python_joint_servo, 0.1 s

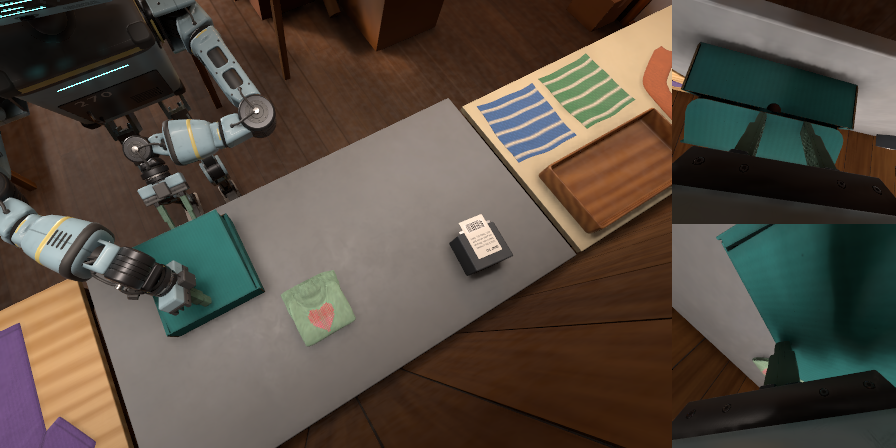R joints 123 6 -108 49 101 -50 -43, 734 -21 103, 40 28 -87, -92 12 -38, 0. L joints 99 16 -94 120 10 -102 97, 504 6 97, 85 -2 -52, 1 100 -2, 49. Torso joints 372. Base. Camera 971 198 956, -28 19 -94, 49 87 2
right.servo_j([2.151, 0.105, -1.888, 0.861, 1.759, -0.869, -0.757])
right.gripper.move(0.000)
left.servo_j([1.733, 0.275, -1.639, 2.096, 0.179, -1.788, 1.691])
left.gripper.move(0.049)
torso.move(0.372)
base.move(0.000, 0.000, 0.000)

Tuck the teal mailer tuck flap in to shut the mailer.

right.servo_j([2.144, 0.103, -1.888, 0.856, 1.756, -0.866, -0.759])
right.gripper.move(0.002)
left.servo_j([1.733, 0.275, -1.639, 2.093, 0.180, -1.786, 1.691])
